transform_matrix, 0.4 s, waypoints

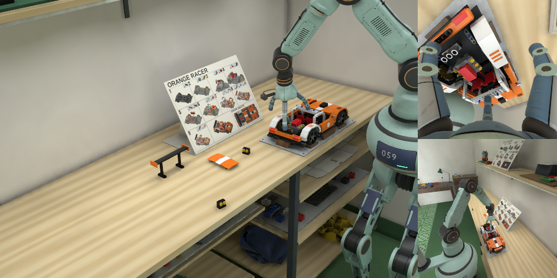R 114 -419 97, -22 -3 -97, -86 -46 21, 142, tips 0 -90 143, 73 42 145, -74 45 144. Base. Camera 1649 601 928, -65 -61 -45, -67 74 -5
matrix: 0.453 -0.864 -0.221 0.114 -0.889 -0.457 -0.034 -0.419 -0.071 0.212 -0.975 0.097; gripper: 0.142; thumb: 0.000 -0.090 0.143; index: 0.073 0.042 0.145; middle: -0.074 0.045 0.144
base: 0.000 0.000 0.000

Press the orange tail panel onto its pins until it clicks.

matrix: 0.466 -0.842 -0.272 0.106 -0.883 -0.461 -0.086 -0.422 -0.053 0.280 -0.958 0.078; thumb: 0.000 -0.061 0.151; index: 0.073 0.043 0.145; middle: -0.067 0.041 0.148
